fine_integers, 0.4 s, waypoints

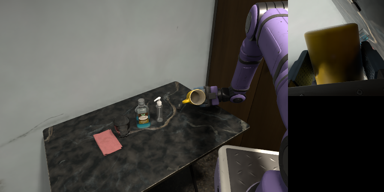R 415 -721 92, 98 -1 -20, -17 53 -83, 78. Camera 427 132 643, 26 -80 -54, -96 -26 -8
41458,-72122,9177,-8886,16073,-7300,7799

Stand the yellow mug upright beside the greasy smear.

37478,-67747,9075,-5709,17782,-3758,6789
